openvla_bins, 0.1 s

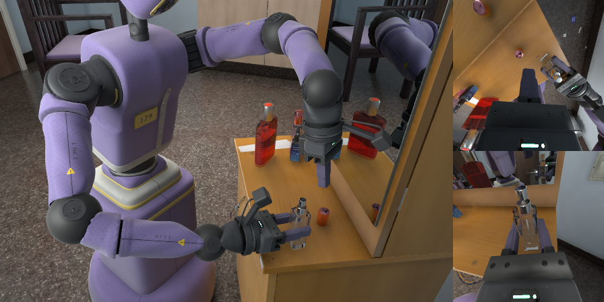R 137 139 650, 95 -11 31, 32 52 -79, 30. L 183 54 642, 14 88 45, -63 43 -64, 0. Camera 1134, -1 -83 -56

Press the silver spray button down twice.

128 128 128 128 128 128 3 119 131 118 128 128 128 2
